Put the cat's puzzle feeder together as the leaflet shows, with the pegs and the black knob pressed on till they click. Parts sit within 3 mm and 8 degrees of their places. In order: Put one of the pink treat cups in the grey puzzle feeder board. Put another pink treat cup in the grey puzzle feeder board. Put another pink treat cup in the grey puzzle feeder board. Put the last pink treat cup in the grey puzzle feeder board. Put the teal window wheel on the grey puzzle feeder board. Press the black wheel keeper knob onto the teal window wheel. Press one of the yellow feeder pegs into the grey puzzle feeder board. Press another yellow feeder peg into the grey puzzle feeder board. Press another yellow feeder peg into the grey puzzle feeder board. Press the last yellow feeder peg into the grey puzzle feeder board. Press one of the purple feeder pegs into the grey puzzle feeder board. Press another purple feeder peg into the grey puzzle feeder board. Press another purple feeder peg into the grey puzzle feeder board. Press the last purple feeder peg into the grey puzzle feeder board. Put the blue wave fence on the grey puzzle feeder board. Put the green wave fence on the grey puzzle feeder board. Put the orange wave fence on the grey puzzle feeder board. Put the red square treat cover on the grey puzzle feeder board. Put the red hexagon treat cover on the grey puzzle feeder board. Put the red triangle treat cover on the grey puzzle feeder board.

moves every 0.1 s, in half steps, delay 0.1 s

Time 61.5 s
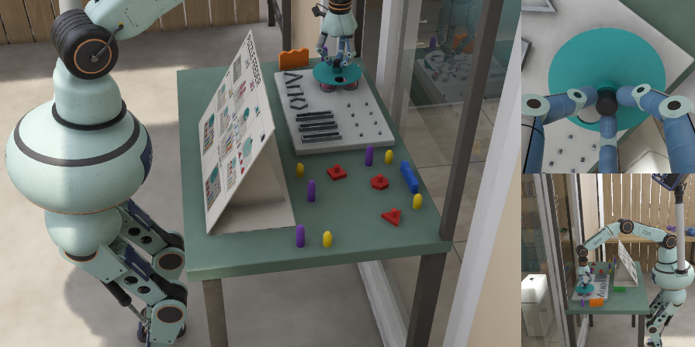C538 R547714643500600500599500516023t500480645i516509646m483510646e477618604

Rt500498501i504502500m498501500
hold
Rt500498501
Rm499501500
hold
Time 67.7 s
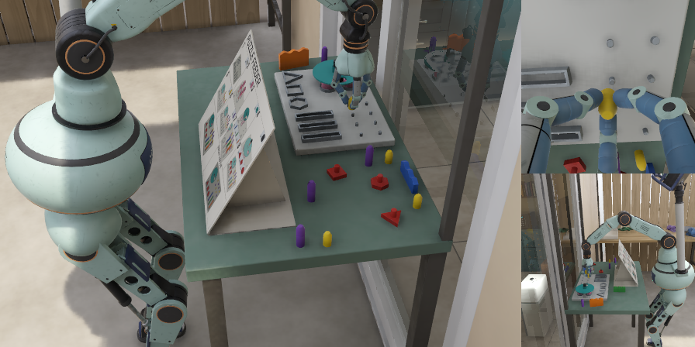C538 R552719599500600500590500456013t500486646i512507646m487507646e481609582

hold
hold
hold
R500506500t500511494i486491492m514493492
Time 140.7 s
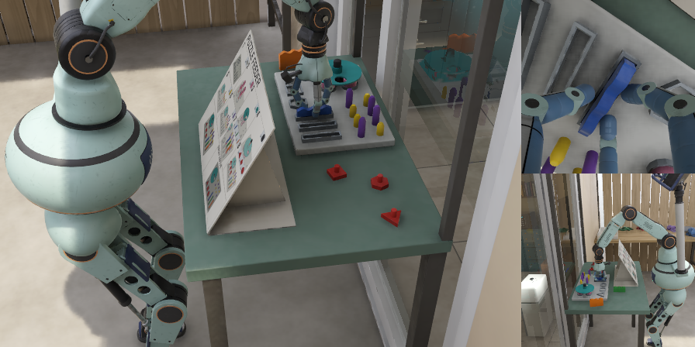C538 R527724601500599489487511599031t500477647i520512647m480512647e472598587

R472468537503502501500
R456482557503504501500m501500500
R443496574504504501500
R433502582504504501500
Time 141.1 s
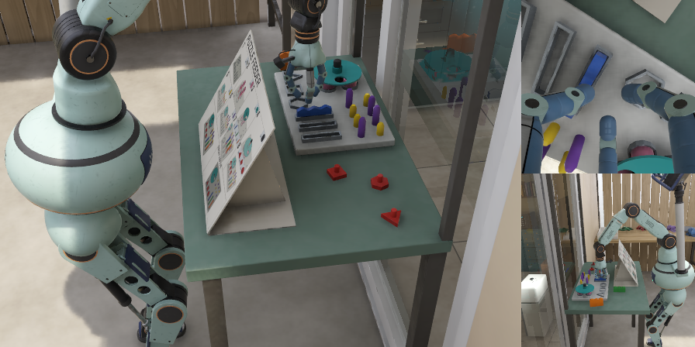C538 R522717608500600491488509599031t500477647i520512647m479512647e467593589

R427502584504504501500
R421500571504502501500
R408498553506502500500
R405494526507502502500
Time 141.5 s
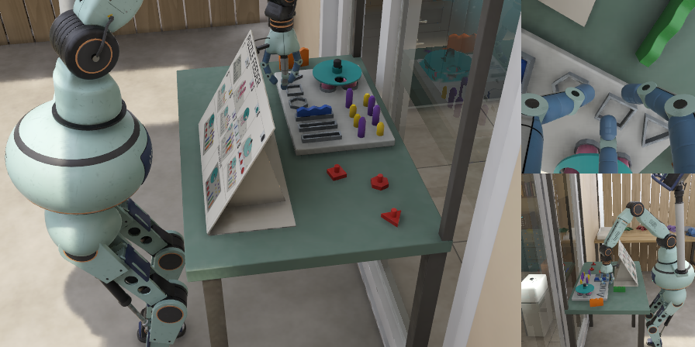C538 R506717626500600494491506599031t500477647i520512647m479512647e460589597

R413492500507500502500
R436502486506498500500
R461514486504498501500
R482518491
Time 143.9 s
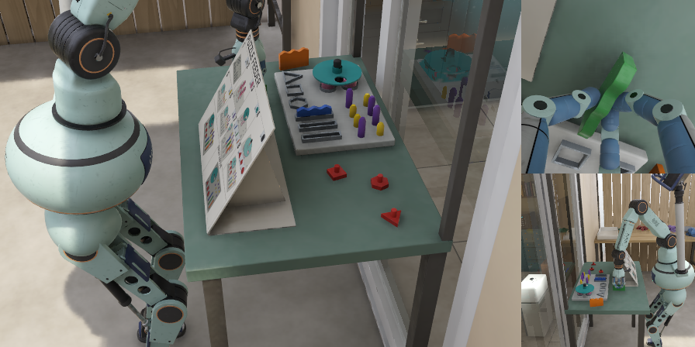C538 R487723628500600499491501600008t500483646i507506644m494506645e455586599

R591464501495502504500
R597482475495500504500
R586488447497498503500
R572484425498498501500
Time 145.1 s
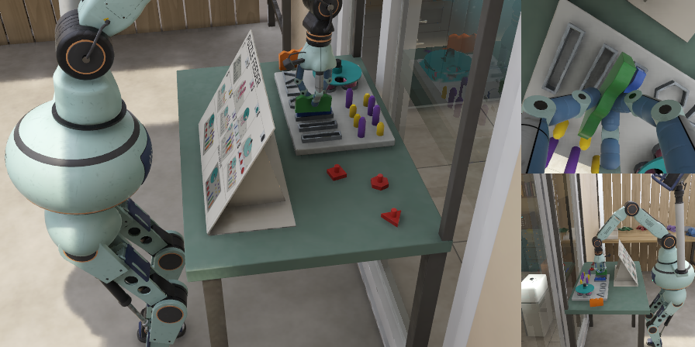C538 R527713591493600493488506599007t500483646i507506644m494506645e469592580

R502518495
hold
R500500500
Ri491491494
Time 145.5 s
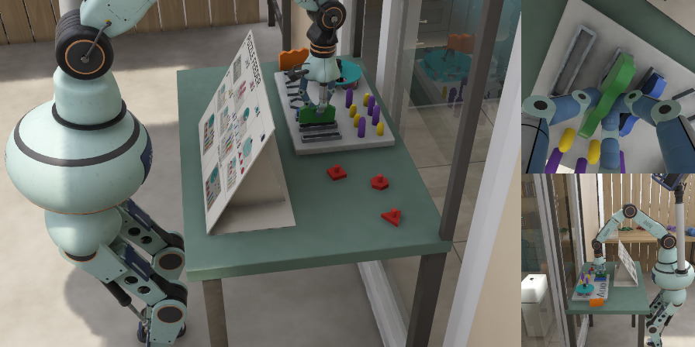C538 R529717589493599492487507599007t500483646i507506644m494506645e472595579

hold
R501506502498500501500
R501512502
R503510501
R504508501
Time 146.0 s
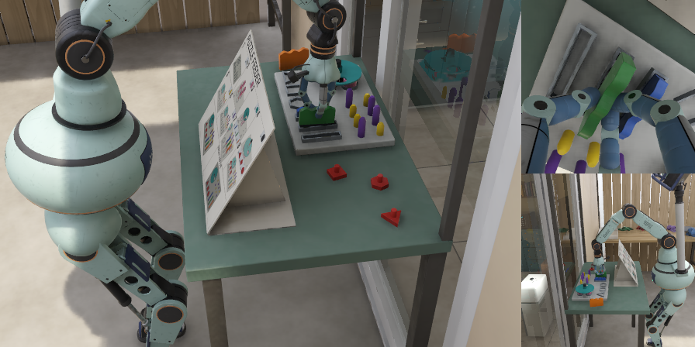C538 R529718589493599491487508599007t500483646i507506644m494506645e473596580

R506508500
R506510500501500497500
R498512501501500491500
R491514499501500485500
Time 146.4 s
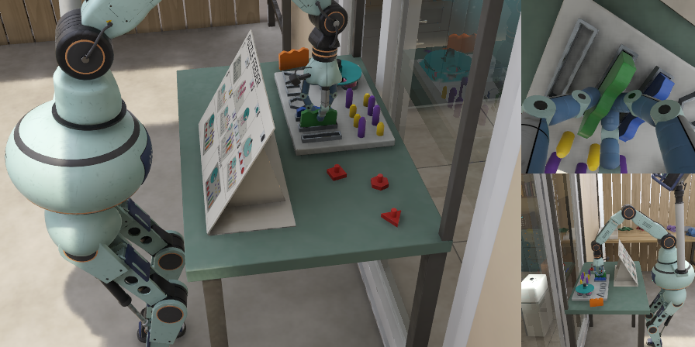C538 R530720589494599492487508599007t500483646i507506644m494506645e474598580

R494510500
R498504501501500496500i492491493m510489492
hold
hold
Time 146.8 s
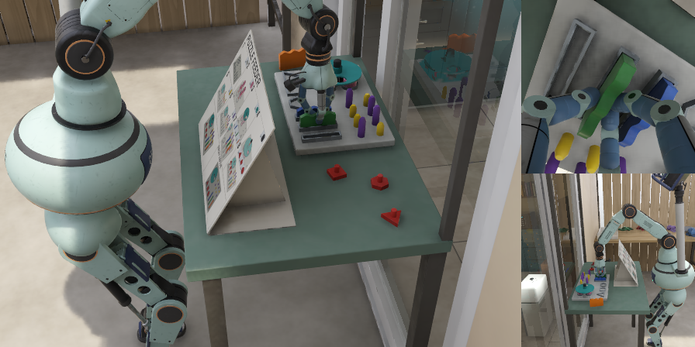C538 R529722589501600492488508599007t500483646i507506644m494506645e472596580

Rt500510495i494493495m508492494
Rt500504499i498498499m503497499
Rt500499500i501501500m499501500
Rt500497500i503502500m497502500
Rt500495500i504502500m496502500
Rt500492500i511505502m487506501
Rt500495500i510504502m488505501
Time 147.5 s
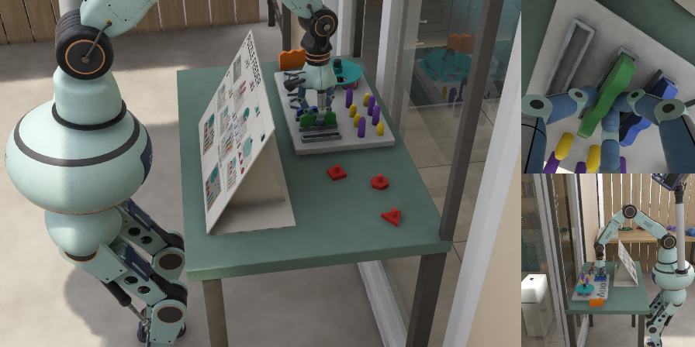C538 R529722589501600492488508599014t500479647i509507644m492508645e472596580

Rt500500499m491503501
Rt500502500i504501501
Rt500502500
hold
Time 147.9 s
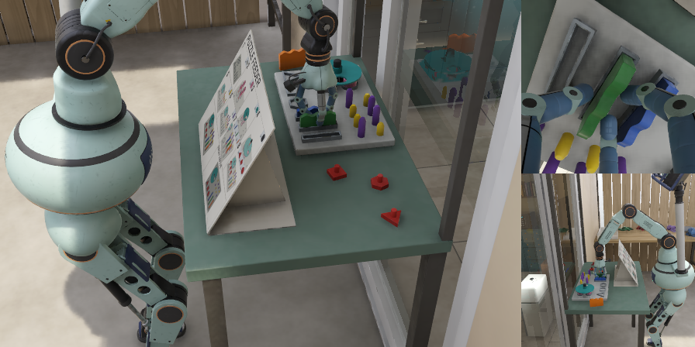C538 R529723589501600492488508599031t500476646i519511646m480512647e472596580

hold
R500480500
R499460503
R496458520
R494468544501498502500
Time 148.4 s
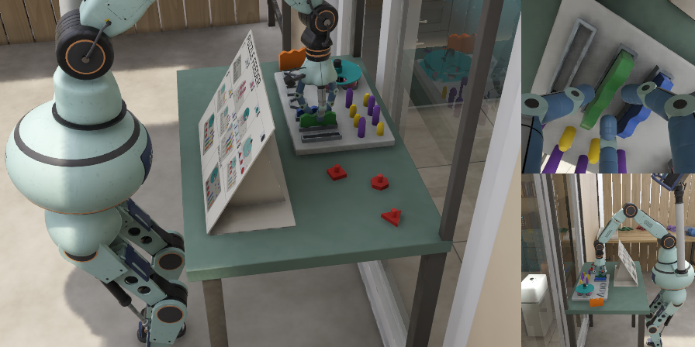C538 R529718589501600492488508599031t500476646i520511646m480512647e470593580

R492482575503496501500
R488494595503494501500
R485498604503492501500
R484498607503492501500
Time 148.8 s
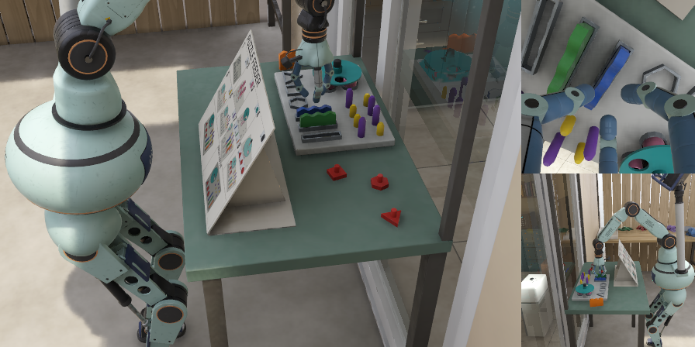C538 R527713604501600493485507599031t500476646i520511646m480512647e468592586

R486498606503494501500
R486500606504494501500
R485500604504494501500
R485500604504494501500
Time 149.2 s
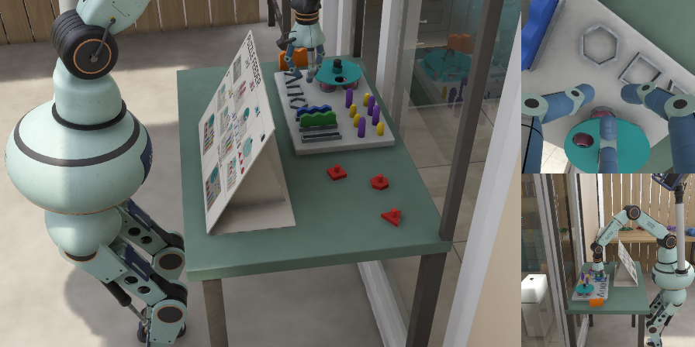C538 R524713628501600495480505598031t500476646i520511646m480512647e466596597

R484500607504492501500
R485502604504492501500
R486500606503494501500
R485498604503494501500
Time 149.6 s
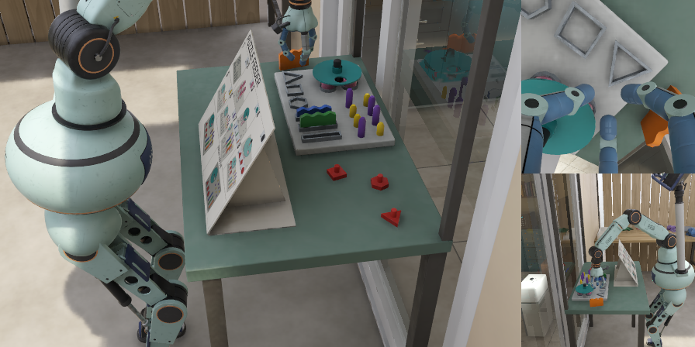C538 R521713652500600497475503597031t500476646i520511646m480512647e465603608

R487500593504494499500
R490504575504494499500
R492510551
R496516531
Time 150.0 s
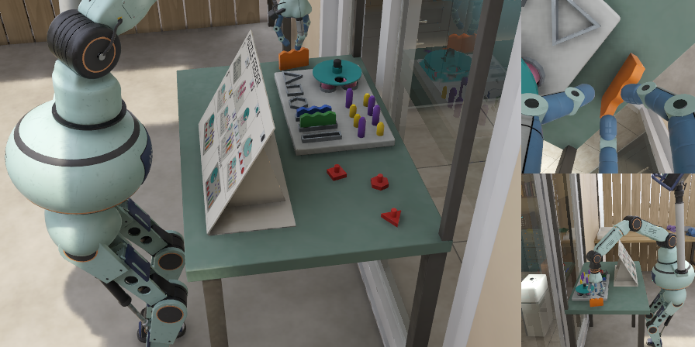C538 R519713672500600498471502596031t500476646i520511646m480512647e464612619

R498514513
hold
hold
hold
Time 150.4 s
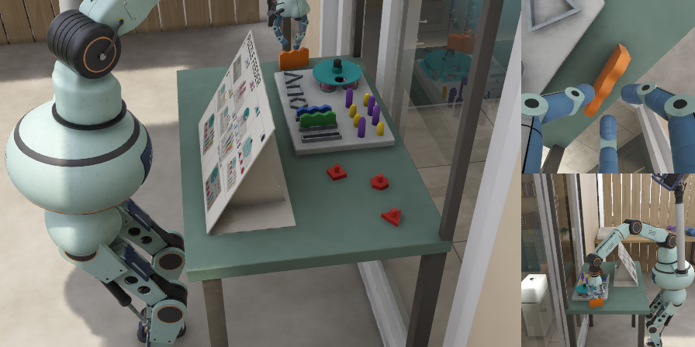C538 R518716676500600499470501595031t500476646i520511646m480512647e464615621

R500514500
R500530500
R500534500
R500530500t500505500i496498500m504497500
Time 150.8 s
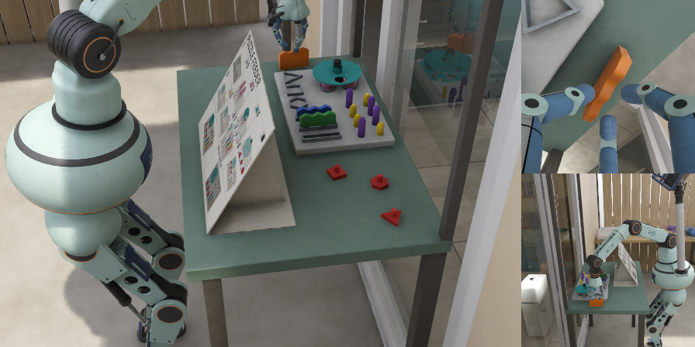C538 R518719676500600499470501595031t500476646i520511646m480512647e464617622

R499524498
R500518500t500505500i496498500m504497500
R500510500t500505500i496498500m505498500
R500504500t500505500i496498500m505498500
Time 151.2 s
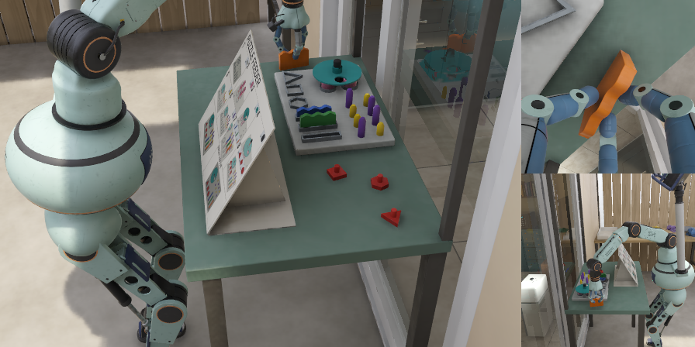C538 R518724676500600499470501595022t500481646i516510647m483509647e465620622

Rt500499500i496497500m505497500
Rt500499500i500499500m505496500
Rm506496499
Rm506496499
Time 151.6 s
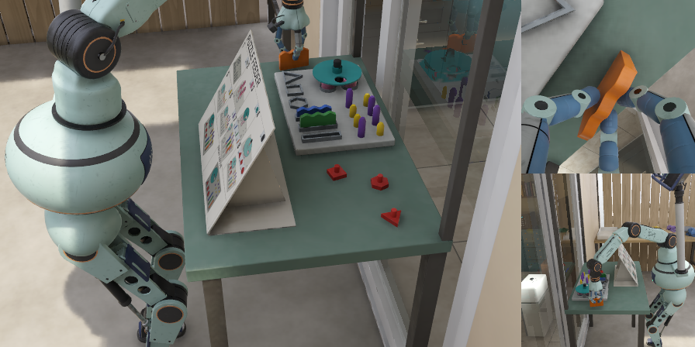C538 R518725676500600499470501595017t500482647i514508647m488508648e465620622

R499498498t500502499i499499499m502498498
R499480490t500507497i492496497m507495496
R499462477500502500500t500512495i487492493m512491492
R496448451501504502500t500515493i485491491m516489489
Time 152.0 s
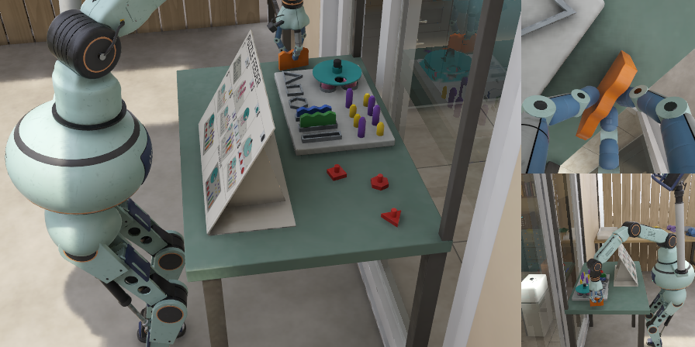C538 R518723675500600499470501595013t500482647i513507646m491507647e465618622

R496444425499504503500i490492493m513489490
R497446410496504501500t500515493i492492495m511488492
R499452403496504501500m510488492
R505458397497506503500t500514493
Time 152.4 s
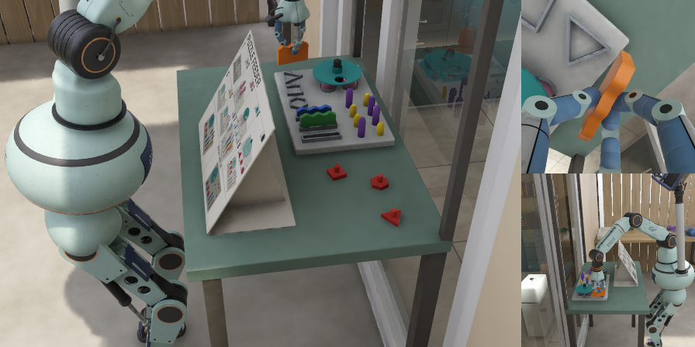C538 R517712660500600498473501596007t500483647i508506644m495506645e463603612

R511466395497506503500
R516476393497506503500i493491495m509487492
R520484392497506503500
R523488393496506501500
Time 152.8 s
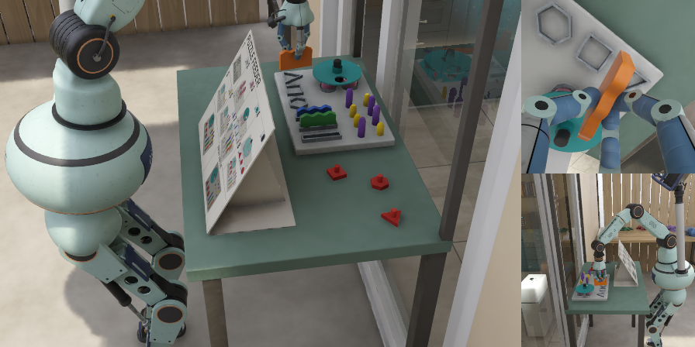C538 R518705638498600497477502597007t500483647i507506644m495506645e462592599

R524492392494506502500i494491495m509486492
R523490393494506502500
R523488393496504501500
R523488395496504501500m508486492
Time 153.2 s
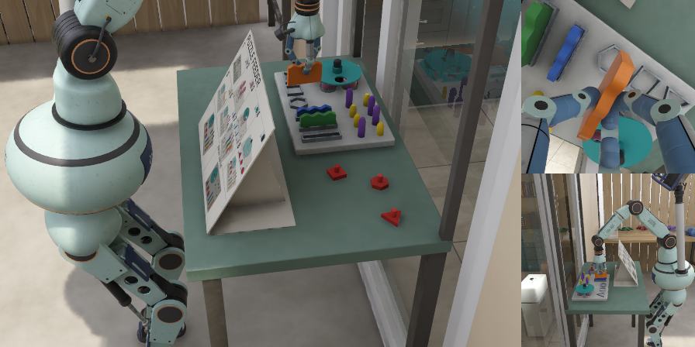C538 R523702613496600495482504598007t500483647i508505644m495505646e462588588

R521494395496506501500
R522508397496506501500
R522524404497506503500t500516492i495491495m507486492
R518542422497504503500
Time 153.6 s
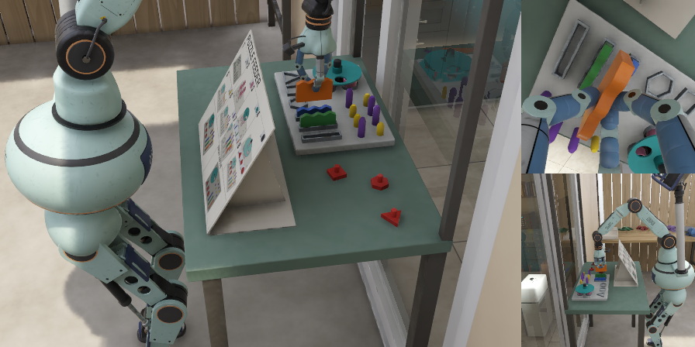C538 R527702590495600494485505599007t500482647i508505644m494505646e464586578

R513554445496502501500i496491496m506486493
R505550471
R501536489
R499520498
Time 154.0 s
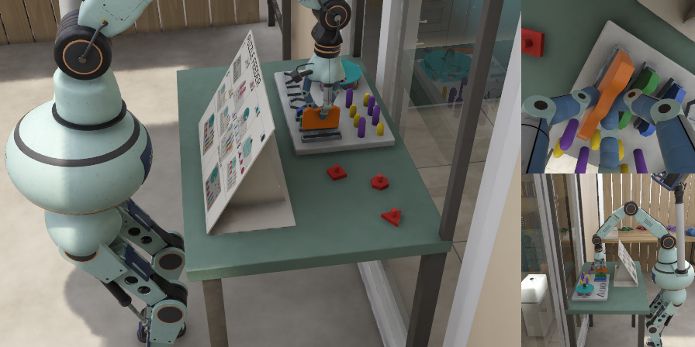C538 R530712577493599492487507599007t500482647i508505644m494505646e470592573

hold
hold
Ri497491496
R500500500
R501506502499504503500
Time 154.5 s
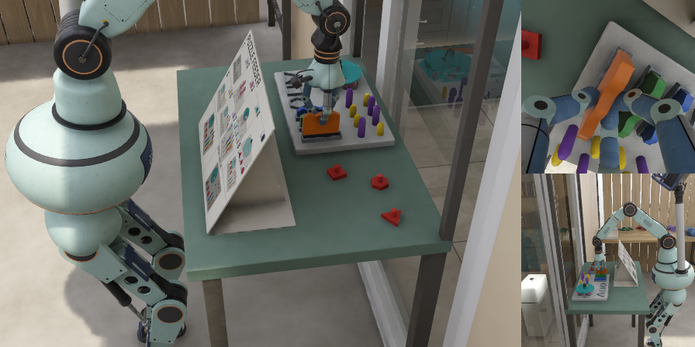C538 R530714577493599492487507599007t500482647i508505645m494505646e471593574

R503512503498506505500
R505512502499502504500i498490496
R507508502
R506508500
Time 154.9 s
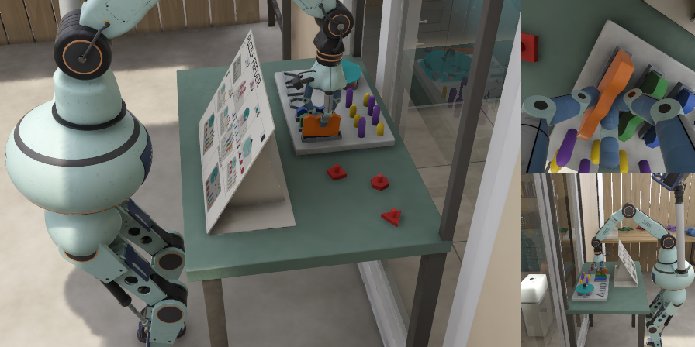C538 R530716577490599491489508599007t500482647i508504644m495505645e473596574

R504510501501500497500t500517491m504487494
R498514501501502489500
R491514499501500485500
R494510500
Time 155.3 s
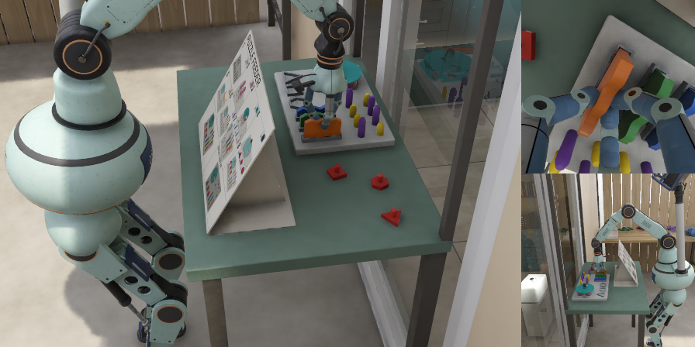C538 R531718578494599492490507599007t500482647i509504644m496504645e474596574

R497508499501500497500
hold
Rt500518491i497491497m503488496
Rt500514494i497495498m502491497
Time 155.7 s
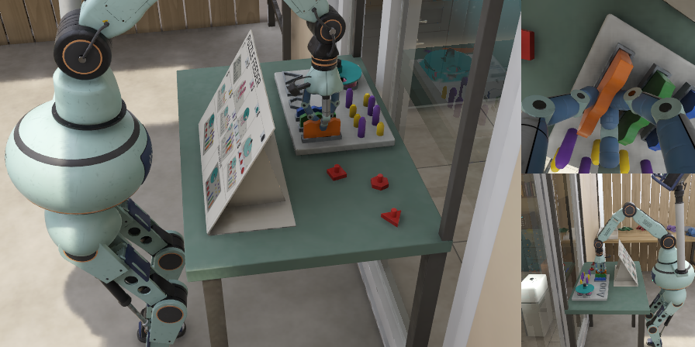C538 R530719578498600493491507599007t500482647i509504644m496504645e472594574

Rt500505498i499498499m501497499
Rt500499500i501500500m499500500
Rt500497500i503501500m497501500
Rt500495500i505502500m495502500
Rt500493500i510506502m485507501
Rt500495500i509506502m485507502
